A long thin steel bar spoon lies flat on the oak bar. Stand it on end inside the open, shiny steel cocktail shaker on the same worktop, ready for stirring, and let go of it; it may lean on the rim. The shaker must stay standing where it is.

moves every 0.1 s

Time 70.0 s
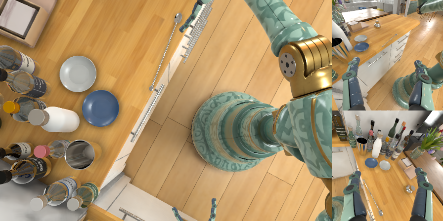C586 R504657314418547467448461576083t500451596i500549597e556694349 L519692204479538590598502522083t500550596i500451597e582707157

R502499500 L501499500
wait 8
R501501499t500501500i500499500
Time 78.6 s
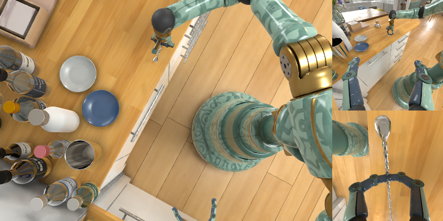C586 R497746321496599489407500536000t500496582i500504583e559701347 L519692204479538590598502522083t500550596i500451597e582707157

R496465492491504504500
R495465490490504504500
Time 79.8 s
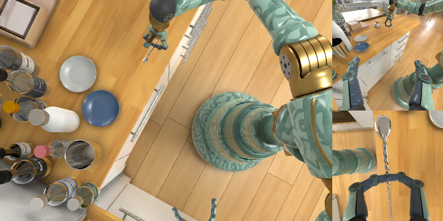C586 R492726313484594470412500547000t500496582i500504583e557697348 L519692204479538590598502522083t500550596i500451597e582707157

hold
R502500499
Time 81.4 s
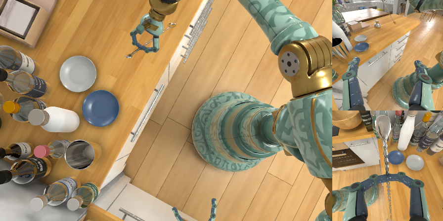C586 R484681297455565439419500559000t500496582i500504583e550691347 L519692204479538590598502522083t500550596i500451597e582707157

R484456466483506513500t500515486i500477469e475499485
R482460461484507513500e472503480
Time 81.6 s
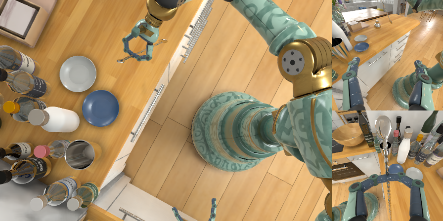C586 R480671289446552434422500563000t500496582i500504583e545691344 L519692204479538590598502522083t500550596i500451597e582707157

R480465458484507513500e470506474
R479469455484507514500e469509468
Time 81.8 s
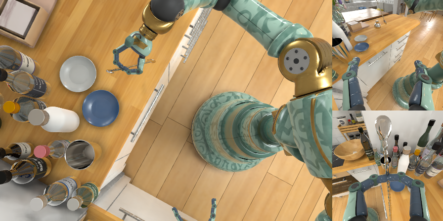C586 R475664280438538431426501567000t500496582i500504583e538692339 L519692204479538590598502522083t500550596i500451597e582707157

R477475452485507515500e470512462
R476480450486507515500e472514457
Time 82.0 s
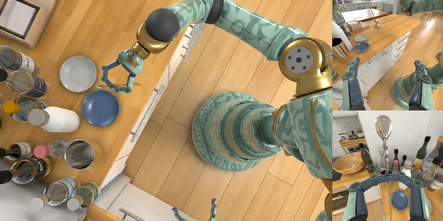C586 R469659269431523431429500571000t500496582i500505583e532694331 L519692204479538590598502522083t500550596i500451597e582707157

R477486452487508514500e476515454
R479492455489508512500
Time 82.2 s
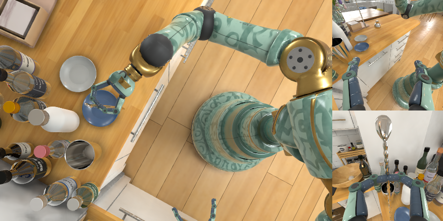C586 R464656259426509434434501575000t500496582i500504583e526697321 L519692204479538590598502522083t500550596i500451597e582707157

R483496462491506511500
R486499470493505509500
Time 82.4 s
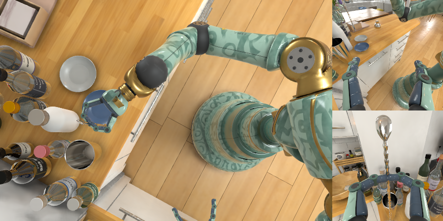C586 R460655251423500437437500577000t500496582i500504583e524700312 L519692203479538590598502522083t500550596i500451597e582707157

R490501480495505506500
R494501487496503504500
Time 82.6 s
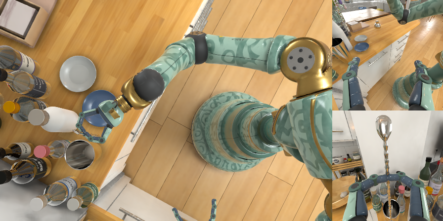C586 R458655246421494439439501579000t500496582i500504583e523702306 L519692203479538590598502522083t500550596i500451597e582707157

R498500494498502503500
hold
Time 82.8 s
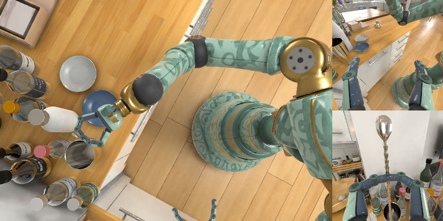C586 R457656245420492440440500580000t500496582i500504583e523703304 L519692203479538590598502522083t500550596i500451597e582707157

hold
hold
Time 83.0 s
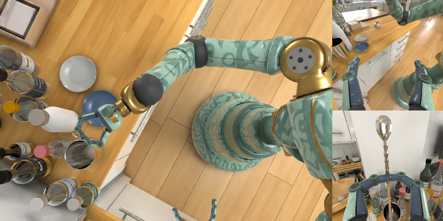C586 R457656245420492440440500580000t500496582i500504583e523703304 L519692203479538590598502522083t500550596i500451597e582707157

hold
hold
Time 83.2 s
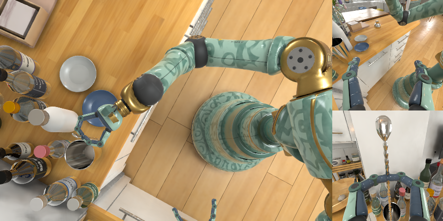C586 R457656245420492440440500580000t500496582i500504583e523703304 L519692203479538590598502522083t500550596i500451597e582707157

R501499502
hold
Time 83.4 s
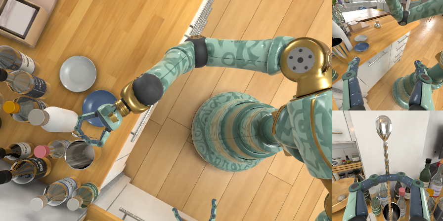C586 R457656246420492440440500580000t500496582i500504583e523703304 L519692203479538590598502522083t500550596i500451597e582707157

hold
hold
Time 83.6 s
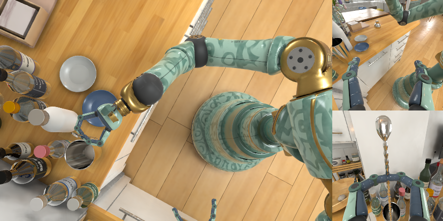C586 R457656246420492440440500580000t500496582i500504583e523703304 L519692203479538590598502522083t500550596i500451597e582707157

R497499497
R491500493
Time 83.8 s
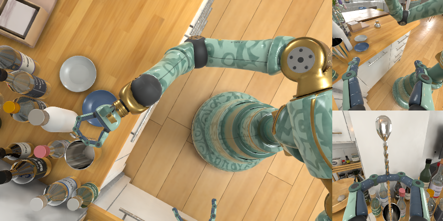C586 R456656245420492440440501580000t500496582i500504583e522703303 L519692204479538590598502522083t500550596i500451597e582707157

R484500488
R478502484t500515487i500477468
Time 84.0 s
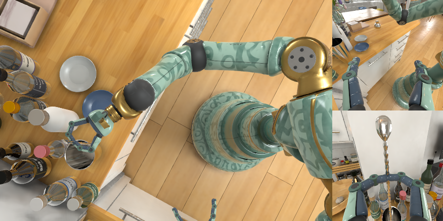C586 R451656242420492440440500580000t500496582i500504583e521701301 L519692203479538590598502522083t500550596i500451597e582707157

R477511483
R481521485499500501500
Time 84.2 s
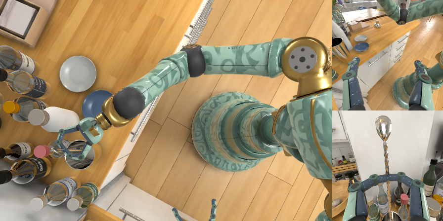C586 R446659238420492440440501580000t500496582i500504583e520700297 L519692203479538590598502522083t500550596i500451597e582707157

R489531491499500502500
R497538498499500502500
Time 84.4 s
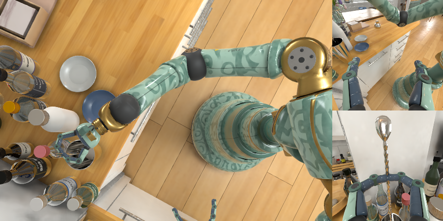C586 R444667236420491440440500580000t500496582i500504583e521702295 L519692203479538590598502522083t500550596i500451597e582707157

R502540501498500502500
R504540502
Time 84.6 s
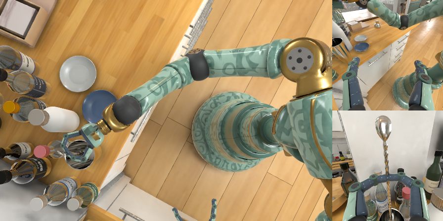C586 R444676236420489441440500580000t500496582i500504583e524707296 L519692203479538590598502522083t500550596i500451597e582707157

R504540502499500502500
R503540503499500502500e514518499
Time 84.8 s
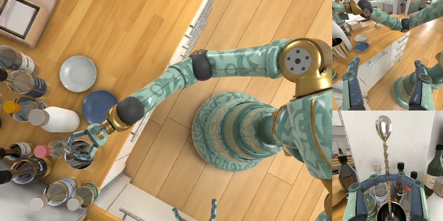C586 R445685237421487441440500580000t500496582i500504583e527711296 L519692203479538590598502522083t500550596i500451597e582707157

R503538502499500502500e513516496
R503534501e509511499
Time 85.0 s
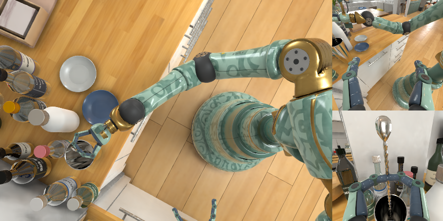C586 R445693237421486441440500580000t500496582i500504583e530715296 L519692203479538590598502522083t500550596i500451597e582707157

R502528501e504505502
R501523501e502501502
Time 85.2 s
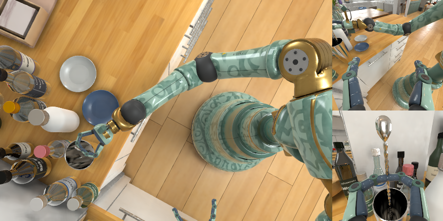C586 R445699237421486441440500580000t500496582i500504583e532717296 L519692203479538590598502522083t500550596i500451597e582707157

R501516501e500499501
R501510501e499499501
